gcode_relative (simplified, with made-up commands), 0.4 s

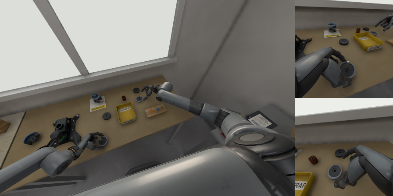R 630 -133 57, 2 65 -76, 99 -12 -8, 51, tips 17 0 124, 28 92 125, 6 44 74, -13 40 67. L 364 212 19, -2 -60 -80, -99 -11 11, 36, tips 17 -11 124, 27 -81 125, 6 -45 64, -14 -43 56. Base. Camera 123 -20 663, 60 -17 -78, -27 -96 0

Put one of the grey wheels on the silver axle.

T1 G91 G1 X0.0 Y0.0 Z0.0 A0.0 B0.0 C0.0 S51.5
T2 G91 G1 X0.0 Y0.3 Z-1.6 A0.0 B0.0 C0.0 S20.5
T2 M100 (thumb) -0.5 2.0 0.0
